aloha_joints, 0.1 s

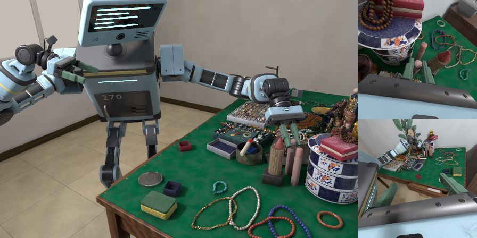R joints 104 42 -30 131 -78 65 4, 413 -56 318, 12 92 -37, 99 -14 -3, 110. L joints 63 70 -6 87 -112 59 2, 627 604 118, 77 4 -64, 4 -100 -1, 19. Torso joints 226. Camera 1335 219 532, -92 4 -40, 6 100 -4
[1.106, 1.220, -0.110, 1.513, -1.953, 1.022, 0.027, 0.17, 1.814, 0.725, -0.531, 2.278, -1.356, 1.141, 0.074, 1.00, 0.226]

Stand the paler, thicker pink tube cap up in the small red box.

[1.114, 1.222, -0.111, 1.514, -1.952, 1.028, 0.028, 0.14, 1.814, 0.725, -0.531, 2.279, -1.356, 1.141, 0.074, 1.00, 0.226]
